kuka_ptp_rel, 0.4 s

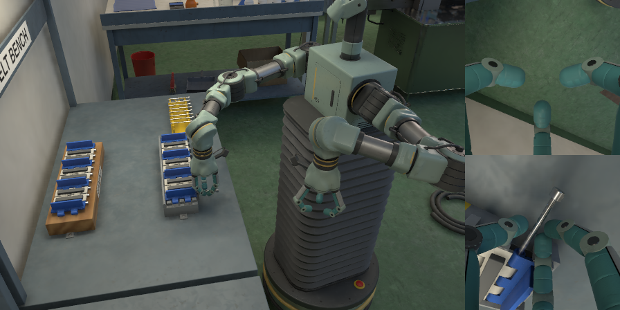R joints 86 -8 -91 49 -126 106 124, 575 83 53, -1 0 -100, 17 99 0, 11, tips 0 -24 147, 10 5 148, -5 4 146. L joints 123 79 -108 119 -121 124 -129, 360 419 192, 0 0 -100, -58 -81 -1, 36, tips 0 26 132, 23 -13 132, -22 -13 132. Torso joints 365. Base. Camera 847 1094 942, -28 -77 -58, -94 35 -1

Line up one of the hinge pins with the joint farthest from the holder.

R: PTP_REL {A1 0.90, A2 1.92, A3 0.03, A4 6.61, A5 -1.69, A6 -0.26, A7 4.67}
R: GRIP(14.3)
R: SET_index({index_x -0.6, index_y -1.1, index_z -1.5})
R: SET_middle({middle_x -5.3, middle_y 1.6, middle_z 0.1})
L: PTP_REL {A1 0.02, A2 0.00, A3 0.01, A4 0.05, A5 0.00, A6 0.02, A7 0.04}
L: GRIP(35.8)
